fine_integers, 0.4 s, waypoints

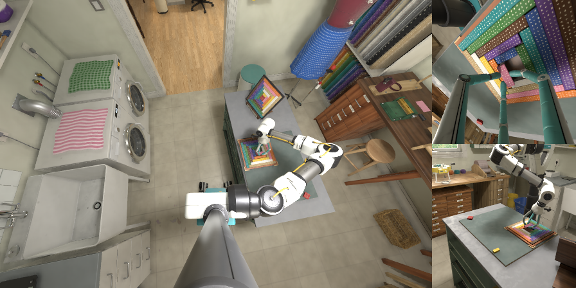R 374 -368 58, -37 -6 -93, 60 -78 -18, 20, tips 0 -14 198, 18 11 200, -13 6 198. Base. Camera 32 -11 1165, 36 0 -93, -1 -100 -1
37427,-36754,5825,-28459,-10146,5763,1978,0,-1387,19837,1803,1056,19968,-1286,578,19791,0,0,0

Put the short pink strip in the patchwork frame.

37260,-36871,5042,-28140,-10523,5700,467,0,-1068,19691,805,468,19669,-800,618,19706,1,-2,1
